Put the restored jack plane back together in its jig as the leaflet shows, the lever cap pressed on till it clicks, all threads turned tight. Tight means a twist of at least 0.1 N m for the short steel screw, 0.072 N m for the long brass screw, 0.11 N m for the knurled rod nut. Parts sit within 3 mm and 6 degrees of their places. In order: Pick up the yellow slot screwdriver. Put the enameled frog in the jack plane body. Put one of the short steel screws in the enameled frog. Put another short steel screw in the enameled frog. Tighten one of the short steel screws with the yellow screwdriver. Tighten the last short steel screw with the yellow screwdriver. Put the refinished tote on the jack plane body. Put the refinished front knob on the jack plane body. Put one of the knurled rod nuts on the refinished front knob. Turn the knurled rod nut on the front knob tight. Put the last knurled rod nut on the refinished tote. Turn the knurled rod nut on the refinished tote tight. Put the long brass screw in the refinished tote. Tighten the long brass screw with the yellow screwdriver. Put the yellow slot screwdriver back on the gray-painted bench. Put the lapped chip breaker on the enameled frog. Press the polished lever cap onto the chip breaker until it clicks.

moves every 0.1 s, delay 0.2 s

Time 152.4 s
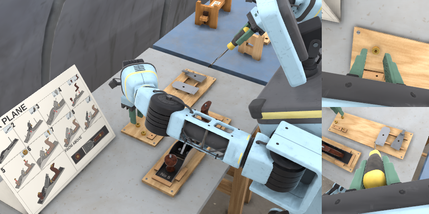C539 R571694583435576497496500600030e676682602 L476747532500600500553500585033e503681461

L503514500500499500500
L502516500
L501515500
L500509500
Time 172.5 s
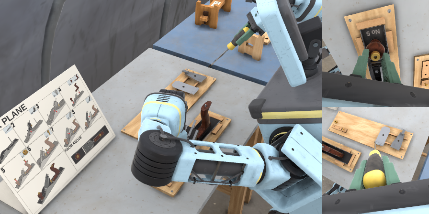C539 R571694583435576497496500600029e676683602 L507736476501600501437499578026e498661402

hold
hold
hold
hold
L500501500
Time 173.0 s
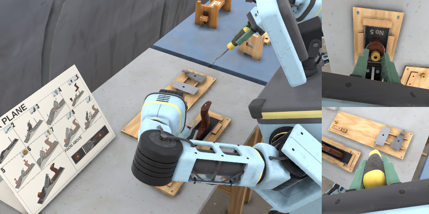C539 R571694583435576497496500600029e676682602 L507736476501600501423500563026e498661402

hold
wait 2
L500500500500500500483
hold
hold
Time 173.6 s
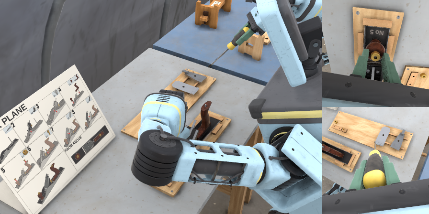C539 R571694583435576497496500600029e676682602 L507736476501600501423500563026e498661402

hold
L500500500500513500500
L500500500500537500500e499502500
L500500500501554500504
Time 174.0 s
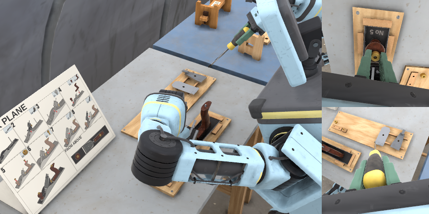C539 R571694583435576497496500600029e676682602 L506736476501600501424500565017e498661402

L500500500501558500500e499505499
L501500500501558500500
L501500500501559500500
L500500500501559500500e499504499
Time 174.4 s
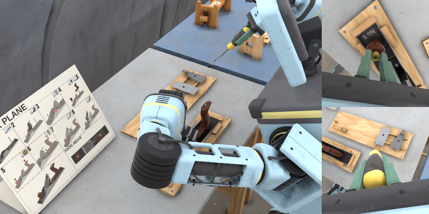C539 R571694583435576497496500600029e676682602 L506736476501600501493499600017e497663402

L500500500501558500500
L500500500501558500500
L500500500501559500500e499505498
L500500500501558500500
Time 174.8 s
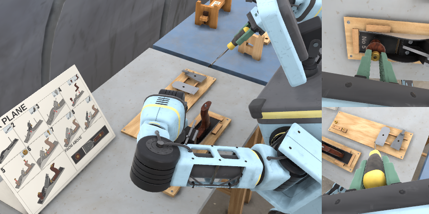C539 R571694583435576497496500600029e676682602 L507736476500600501573499568017e497665401

L500500500501558500500e499504498
L500500500501549500500
L500500500500533500500
L500500500500523500500
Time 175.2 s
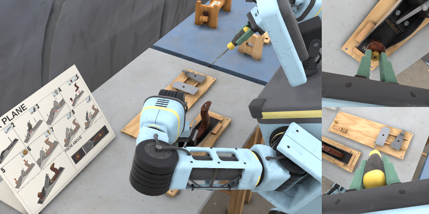C539 R571693583435576497496500600029e676682602 L507736476501600502599500488017e496668401

L500500500500520500500
L500500500500519500500
L499500500500519500500e500499499
L499500500501519500500
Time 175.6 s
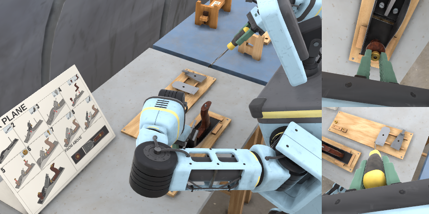C539 R571694583435576497496500600029e676682602 L507736476501600501588500453017e496669401

L499500500500518500500
L500500500500518500500
L500500500500519501500
L500500500501519501500
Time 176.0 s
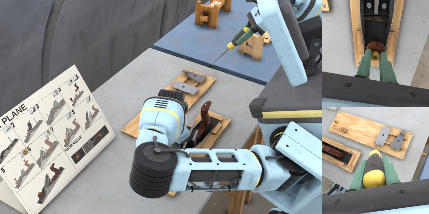C539 R571694583435576497496500600029e676682602 L507736476501600501571500430017e496670401

L500500500501519500500e501498500
L500500500500525500500
L500500500500540500500
L500500500500553500500
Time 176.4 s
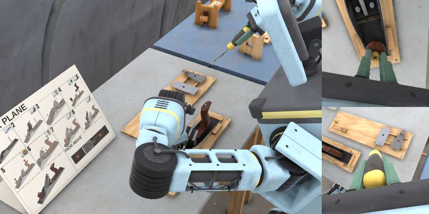C539 R571694583435576497496500600029e676682602 L507736476500600502547501412017e496670400

L500500500501558500500e500502500
L500500500501559500500
L500500500501558500500
L500500501501559500500e499504499
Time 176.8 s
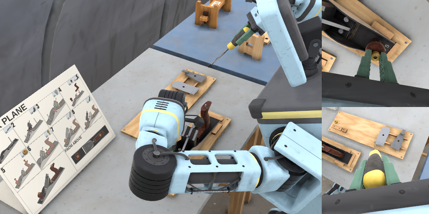C539 R571694583435576497496500600029e676682602 L507736476501600501471502404017e495671400

L500500501501559500500
L500500501500549500510
L500499501500527500509
hold
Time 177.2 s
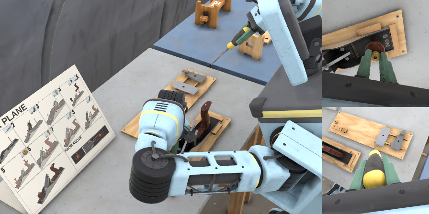C539 R571694583435576497496500600029e676682602 L507737476501600501408501461017e495673400

hold
hold
hold
hold
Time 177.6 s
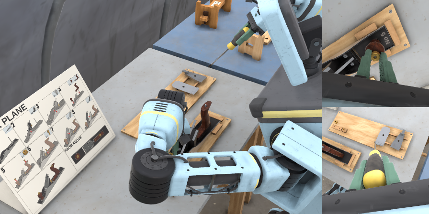C539 R571694583435576497496500600029e676682602 L506736476501600501403501475022e495674400

hold
Re500501500 L500500499500491500500e501496499
L500500499500468500500
L500500500500449500500e501497500
L500500500499442500500
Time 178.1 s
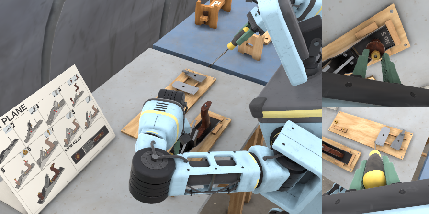C539 R571694583435576497496500600029e676682602 L506736476501600501405501469026e495673400

L500500500499443500500e501494502
L500500500500442500500
L500500500500442500500
L500500500500442500500e501495501
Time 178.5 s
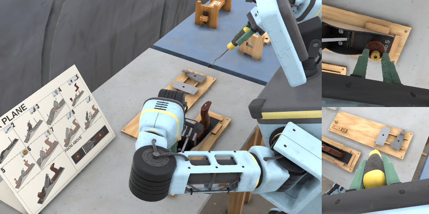C539 R571694583435576497496500600029e676683602 L506736476500600501458501409026e495671400

L500500500499441499500
L500500500500441499500
L500500500500441500500e501496499
L500500500499442500500
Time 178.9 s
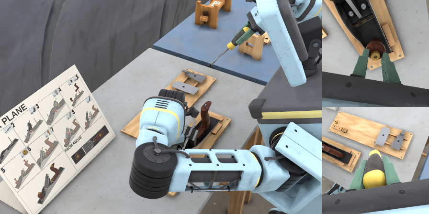C539 R571694583435576497496500600029e676682602 L506736476501600501544501410026e496670401

L501500500499442500500e501494502
L500500499499442500500
L500499500500448500500
L500500500500463500500e501496500
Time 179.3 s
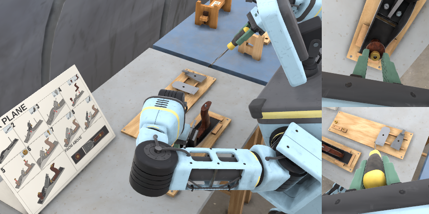C539 R571694583435576497496500600029e676682602 L507736476501600501597500478026e496668401

L500500500500475500500
L500500500500481500500
L500500500500481500500
L500500500499481500500
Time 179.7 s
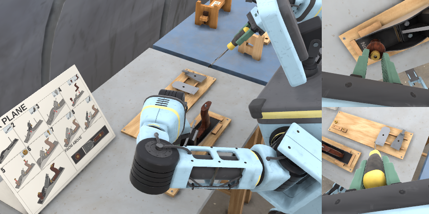C539 R571694583435576497496500600029e676682602 L507736476501600502593499537026e496667401

L500500500499477500500
L500500500500462500500e501496500
L500500500500448500500
L500500499499443500500e502492501
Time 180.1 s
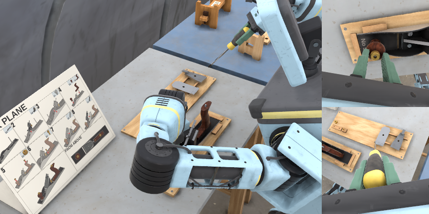C539 R571694583435576497496500600029e676682602 L507736476501600501577499564026e496666401

L500500500499441500500
L500499500499442500500
L500500500500441500500e502494501
L500501500500441500500
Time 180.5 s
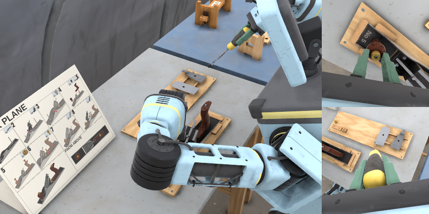C539 R571694583435576497496500600029e676682602 L507736476500600501505499600026e497664402

L500500500499449500500
L500500500499471500500
L500500500
hold
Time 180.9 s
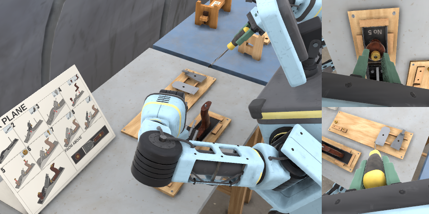C539 R571694583435576497496500600029e676683602 L507736476500600501428499569026e498662402

hold
L500500500500500500484
hold
hold
